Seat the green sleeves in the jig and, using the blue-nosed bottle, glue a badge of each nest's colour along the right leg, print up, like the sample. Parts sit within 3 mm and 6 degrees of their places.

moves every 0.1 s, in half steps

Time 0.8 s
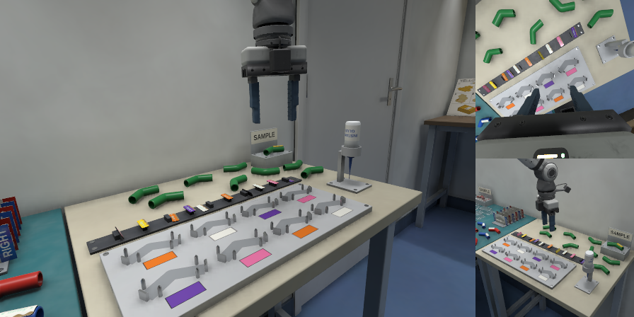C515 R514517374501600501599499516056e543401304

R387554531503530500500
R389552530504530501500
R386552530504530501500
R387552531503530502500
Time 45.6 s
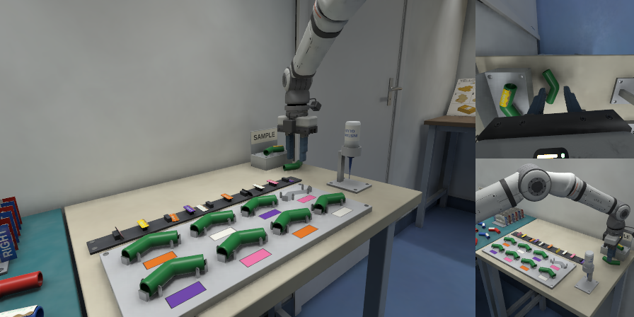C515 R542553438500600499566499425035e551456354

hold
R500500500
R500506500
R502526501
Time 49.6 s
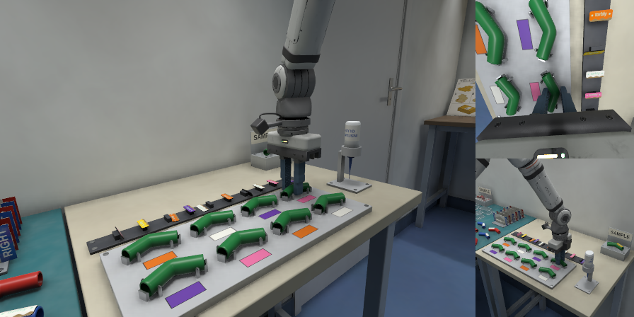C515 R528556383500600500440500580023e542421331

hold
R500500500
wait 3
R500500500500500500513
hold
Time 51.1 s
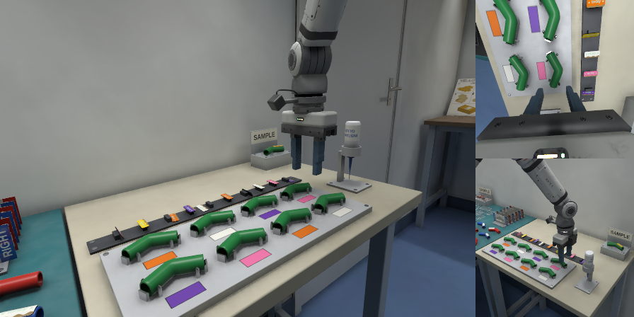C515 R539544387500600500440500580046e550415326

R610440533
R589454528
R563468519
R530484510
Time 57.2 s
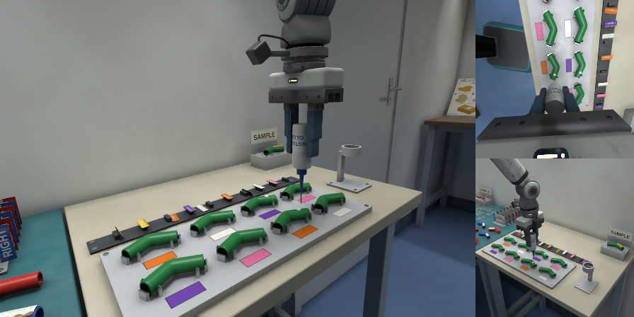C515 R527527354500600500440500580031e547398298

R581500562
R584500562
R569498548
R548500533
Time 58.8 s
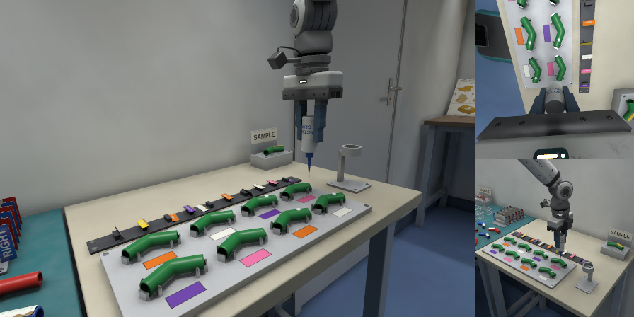C515 R536527382500600499440501580031e549406314

R483508523
R494514508
R500512500
R501502498
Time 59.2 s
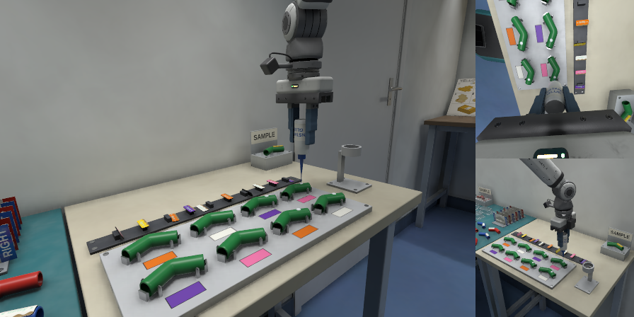C515 R534530385500600499440501580031e548408318

R500490500
R500482500
R500484500
hold
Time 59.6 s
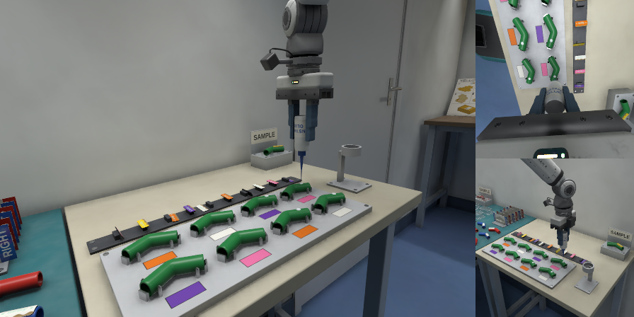C515 R534527385500600500440500580031e548407316

hold
hold
R526478509
R553454522
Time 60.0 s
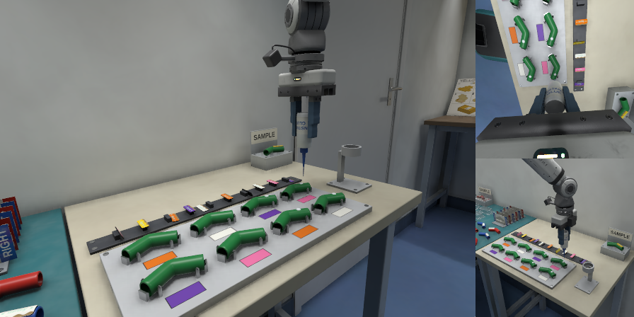C515 R536525386500600500440500580031e549407316

R580434534
R587430537
R592436538
R592450538
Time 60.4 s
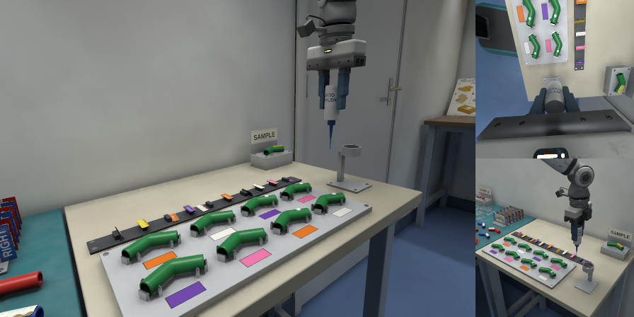C515 R554511394499600499440500580031e557405314

R586480536
R573512532
R546552519
R518580509
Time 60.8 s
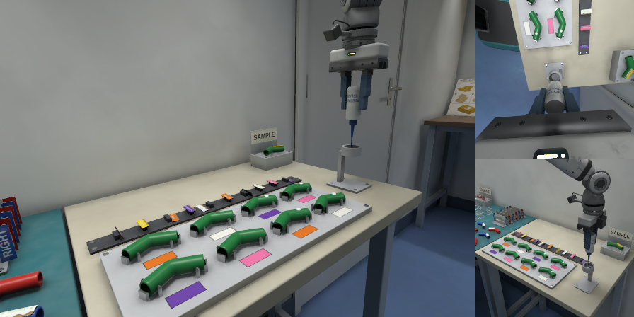C515 R566514399499600499440500580031e563408319

R502584501
R500572500
R500556500
R498544499
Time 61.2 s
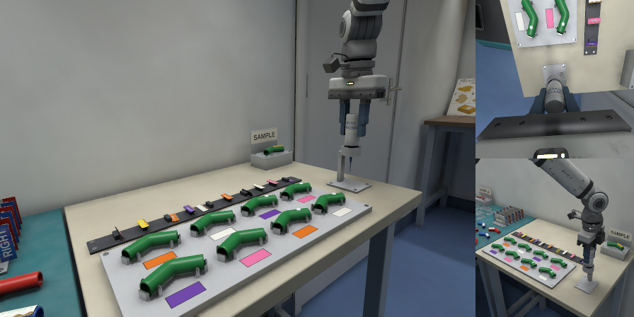C515 R566530399500600499440500580031e563414325

R498530499
R501516498
hold
R500500500
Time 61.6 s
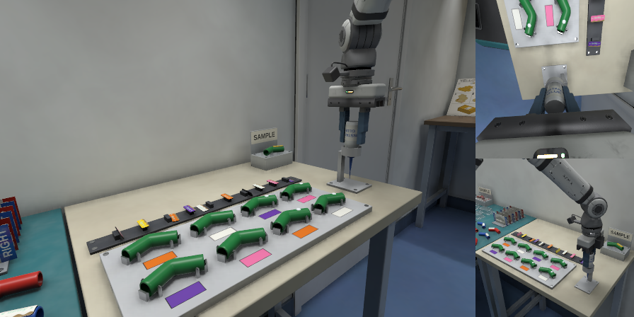C515 R566533399500600499440500580031e563415327

hold
hold
hold
R500500500500500500510
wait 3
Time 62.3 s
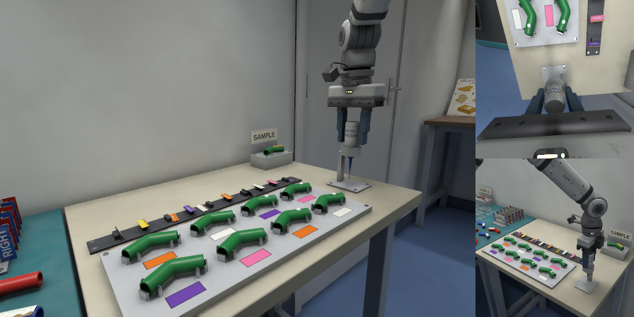C515 R566533399500600499440500580041e563415327

hold
hold
R486500489
R460500470
R436508475
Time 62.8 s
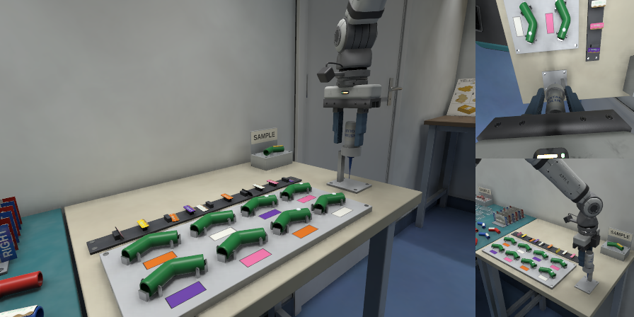C515 R561534396500600499440500580041e562414326

R425526507500504500500
R416546540500506500500
R410554555500506500500
R408556554500506500500
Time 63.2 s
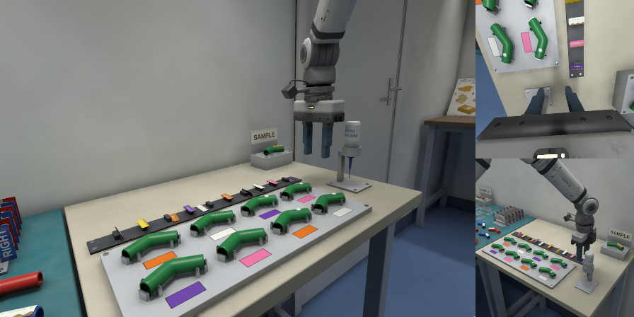C515 R544542403500600499443501582041e553420332

R412558552500506500500
R429558542502506501500
R453552527502504501500
R479538512
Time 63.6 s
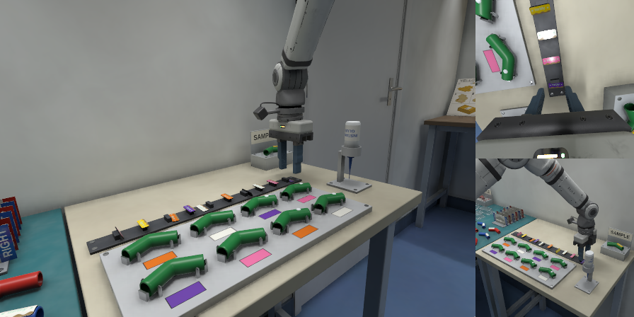C515 R532554410500600499446501584041e545433341

hold
R499504502
hold
hold
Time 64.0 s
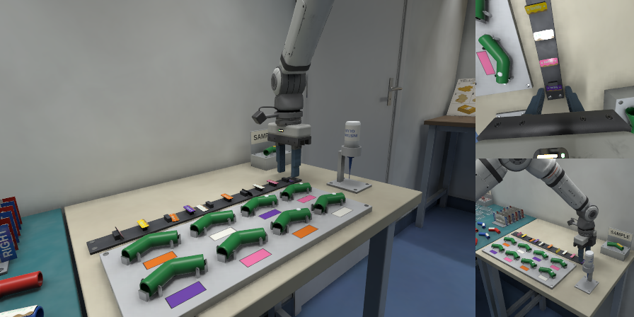C515 R531555411500600500446500584041e544434342

R500514500
R500526500
R501526498
R502514501500502500500
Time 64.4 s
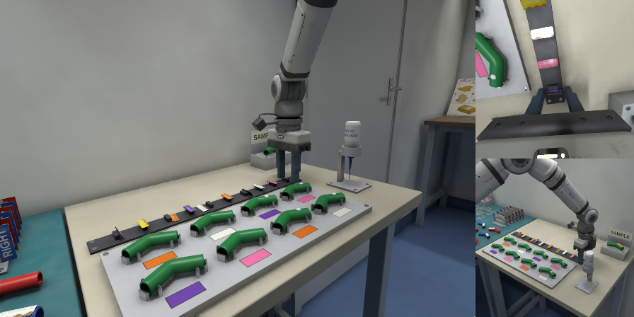C515 R531559411500600500446500584041e544437344

hold
R500502500
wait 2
R500502500500498500491
hold
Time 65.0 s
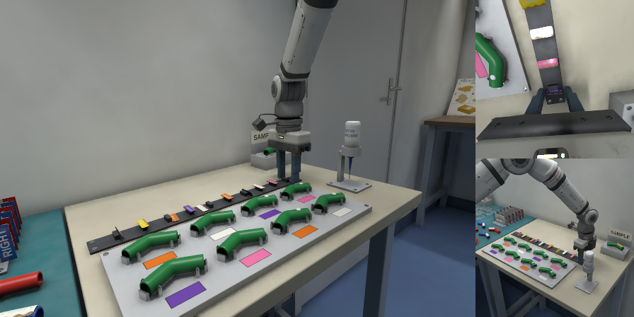C515 R531559411500600499447501585041e544437344

hold
hold
hold
hold
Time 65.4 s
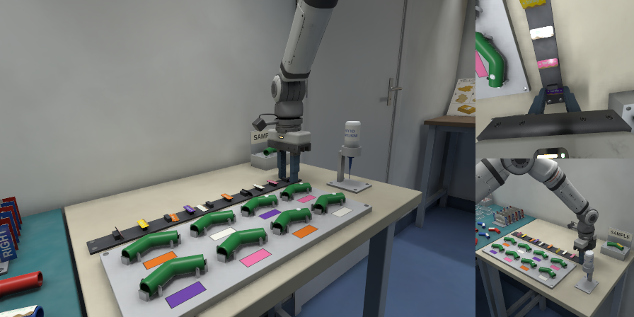C515 R531559411500600499446501584034e544437344

R501498498
R500494500
R500478497500504500500
R496458492500512500500
R489450477500532500500
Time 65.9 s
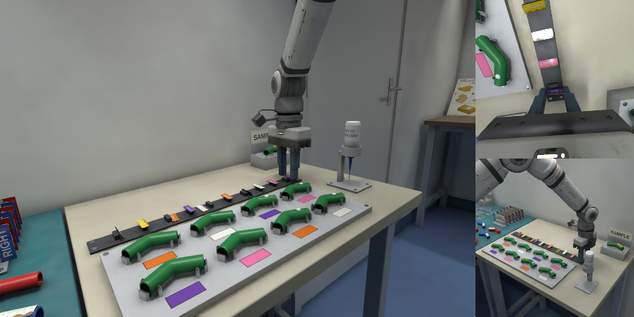C515 R531555410500600499449501586034e544434342

R479460455500560500500
R470476436500582500500
R466488428500594500500
R467496426500598500500
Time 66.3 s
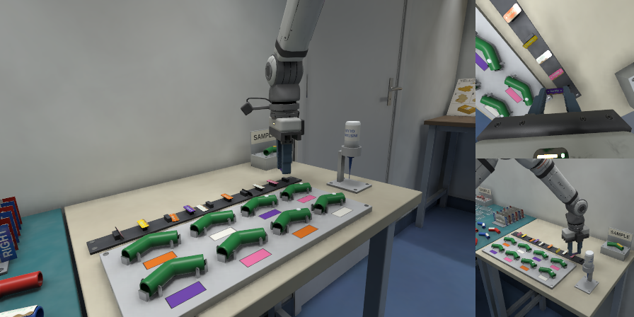C515 R527550401500600500489500599034e542425335

R466500428500600500500
R467500426499600502500
R466500425499598502500
R467500426499598502500
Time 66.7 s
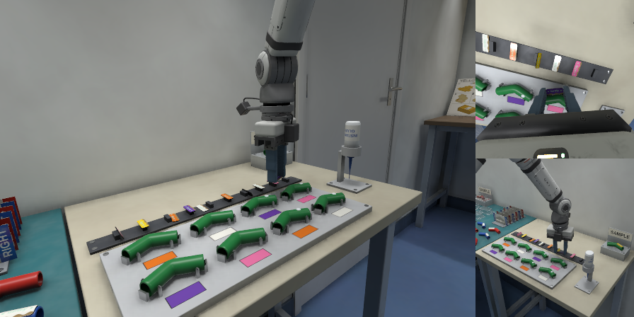C515 R519549384500600500562500578034e538419328

R466500428498598499500
R470502436498588499500
R476504448500570500500
R485508467499546502500
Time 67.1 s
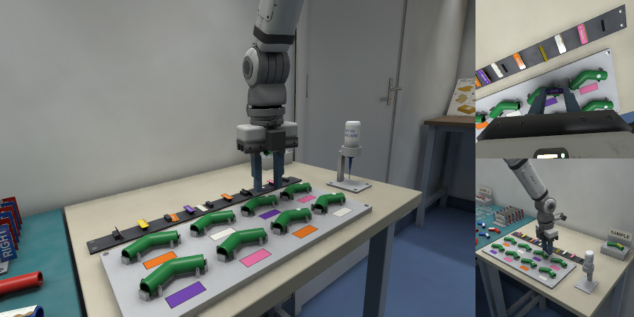C515 R513550371501600500596499529034e534415322

R493512485499522502500
R500512497
R500510500
R500506500
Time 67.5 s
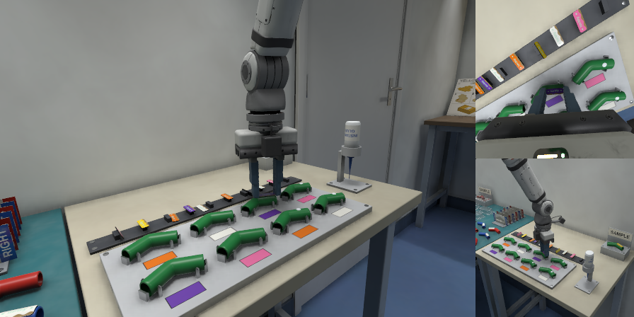C515 R513552369500600499598500520034e533416322

hold
hold
R500500500500500500507
hold
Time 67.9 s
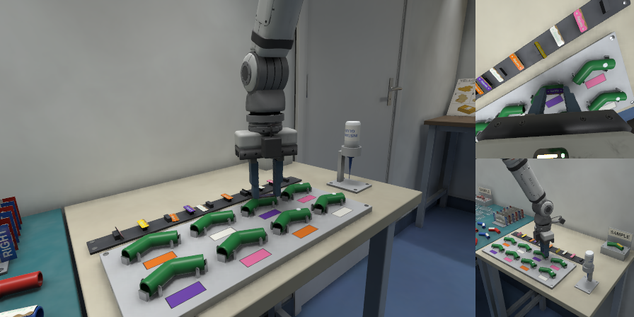C515 R512552369500600499598500520034e533416322

hold
hold
R500498500
R500492500
R496488502500486500500
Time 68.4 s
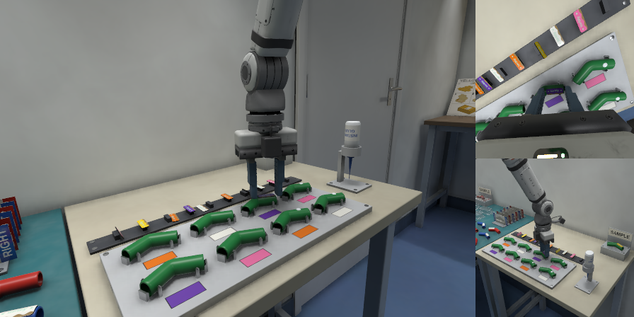C515 R512552369500600499598500520041e533416322

R488488506500464500500
R478490513500438500500
R471496519500418500500
R469498519500408500500
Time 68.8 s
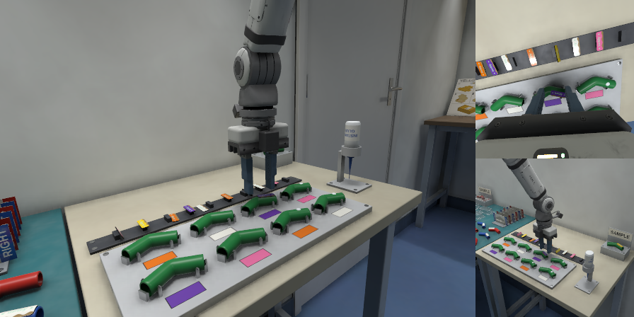C515 R509550371500600499583500555041e532416322

R466500520500406500500
R466498520502404501500
R466500520500404500500
R467500521500404500500
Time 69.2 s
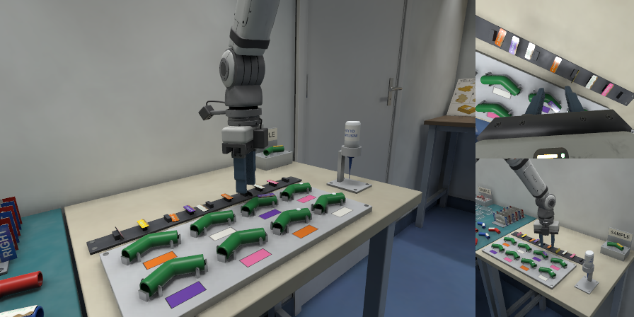C515 R502550375500600499531501595041e528419324

R466500520500404500500
R469502519502404501500
R469506519502406501500
R473514517500418500500
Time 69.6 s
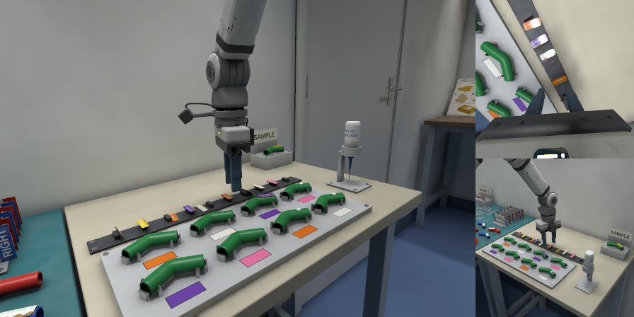C515 R495551379500600500466500594041e525422325

R479524512500442500500
R488524506500466500500
R495514504
hold
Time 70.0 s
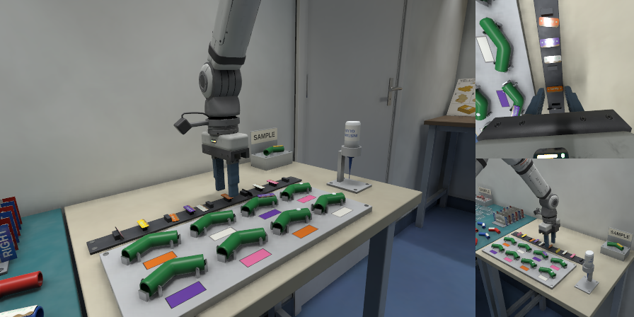C515 R492555381500600499440501580041e522426328

hold
hold
hold
R501506498
R500512500
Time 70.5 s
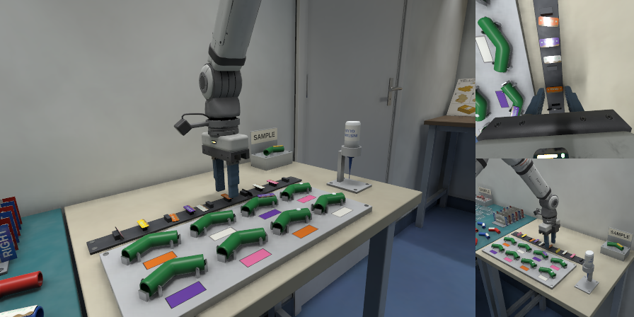C515 R492555381500600499440501580041e522426328

R500514500
R500510500500500500492
hold
hold
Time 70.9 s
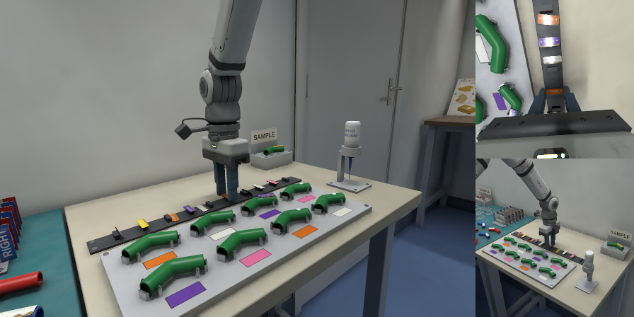C515 R492557381500600499440501580033e522427329

R500500500500500500497
hold
R500496500
R501488498500502500496
R506472495500510500509
R515460486500524500500
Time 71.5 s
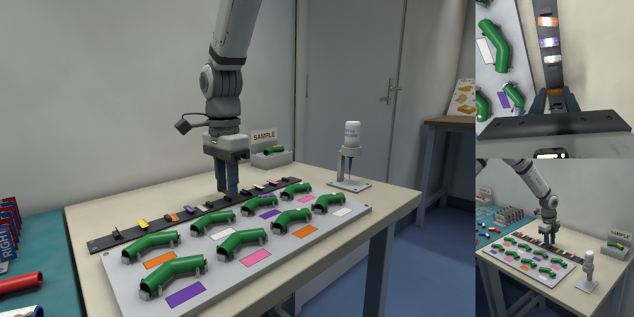C515 R493554380500600499444501583033e522426328

R530462473500552500500
R544476460500580500500
R554490453500594500500
R556498452500598500500
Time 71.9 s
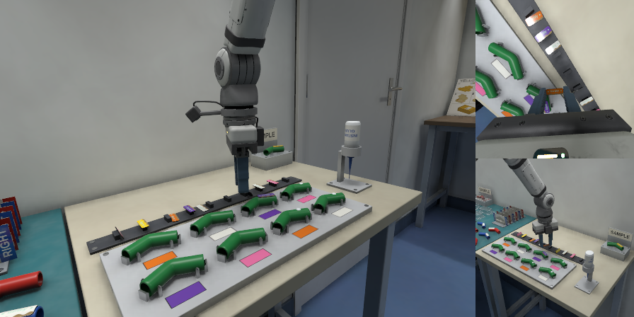C515 R502549372500600500496500600034e528418322

R556500452498598499500
R556500452498600499500
R557498450500600500500
R557498450500600500500
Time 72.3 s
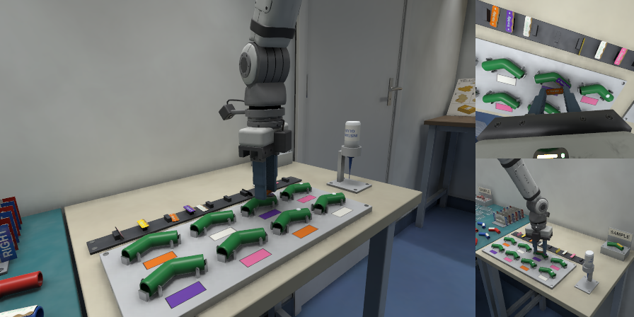C515 R513549363500600500561500579034e533412318

R554500450500598500500
R552502454498594499500
R544502460500580500500
R535504469500562500500
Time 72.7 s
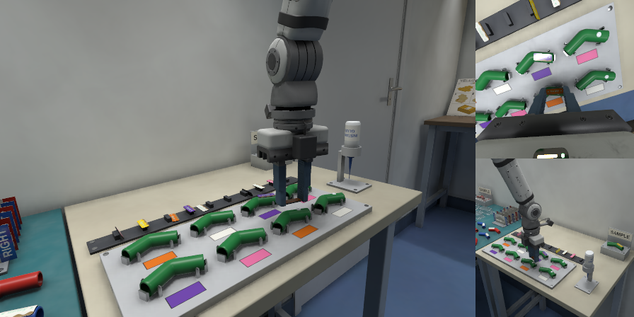C515 R523550354500600500595500530034e538408315

R520510483500534500500
R508514493
R500512500
R499508502500500500500
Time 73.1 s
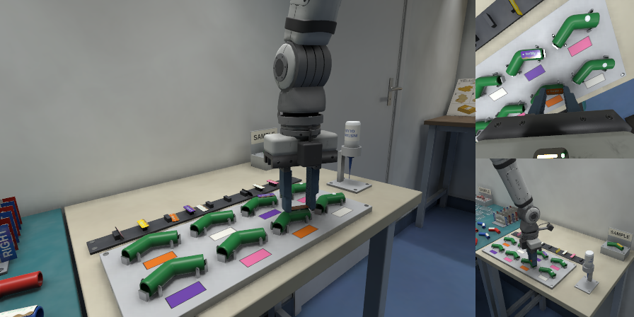C515 R525552352500600500598500521034e539409316

hold
hold
hold
hold
R500500500500500500510
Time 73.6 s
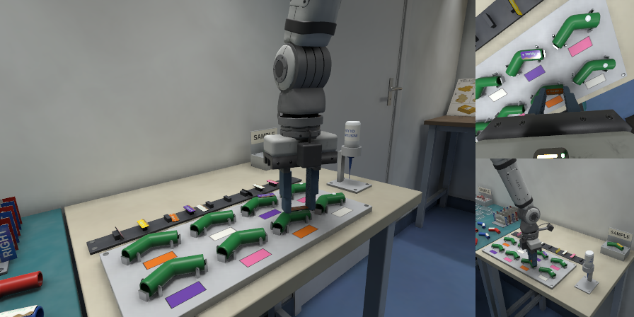C515 R525552352500600500598500520034e539409316

R500500500500500500507
hold
hold
hold
R501496498
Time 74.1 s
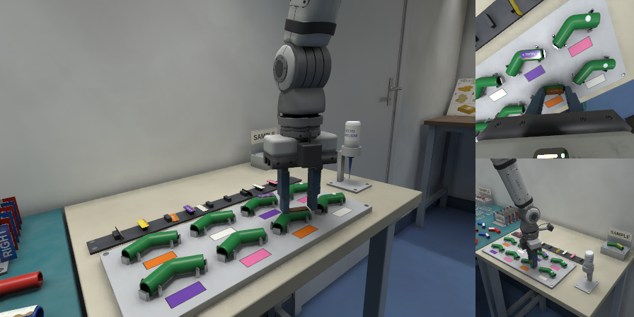C515 R525552352500600500598500520041e539409316

R500490500
R496488512500484500500
R490488527500464500500
R486492547500438500500
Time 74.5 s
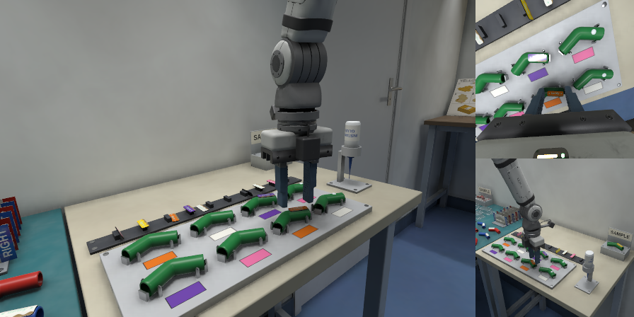C515 R524550356500600499593500536041e539409315

R481496560500418500500
R478500571500406500500
R477500572500402500500
R477500572500400500500
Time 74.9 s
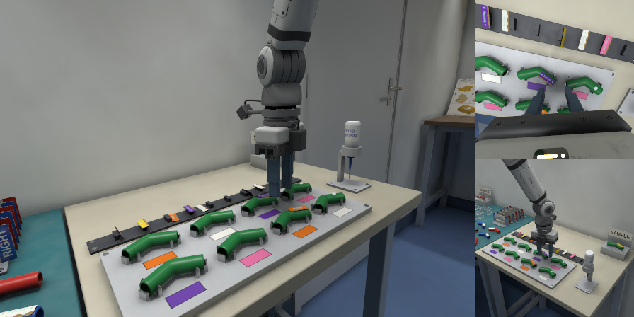C515 R519550370500600499552501585041e538413321

R477500572502400501500
R477500572502402501500
R478500571500402500500
R478502571501402498500
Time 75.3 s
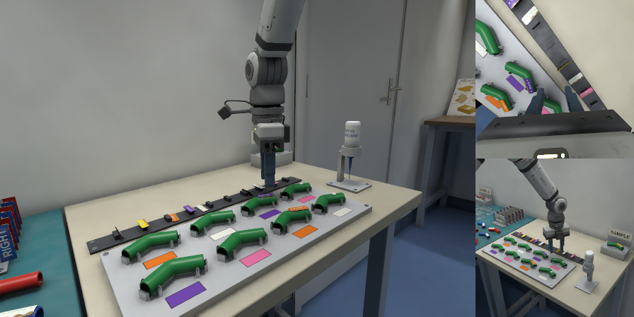C515 R514550384500600499486501599041e536420327

R479506569502404501500
R482514554502424501500
R488526536500448500500
R494524518500474500500
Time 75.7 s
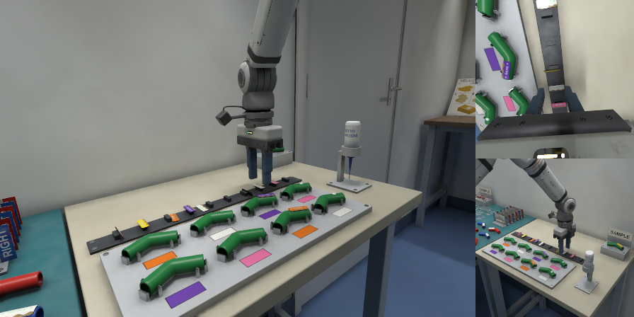C515 R511554394500600499441501581041e533427334

R497512508502490501500
hold
hold
hold
